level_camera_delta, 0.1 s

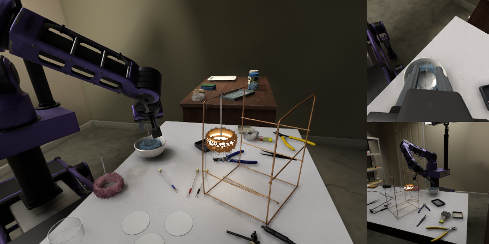R -136 262 598, -19 72 66, 96 0 28, 30. Camera 365, -3 38 92, 100 7 0

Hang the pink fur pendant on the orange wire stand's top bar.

R500491500500500500500
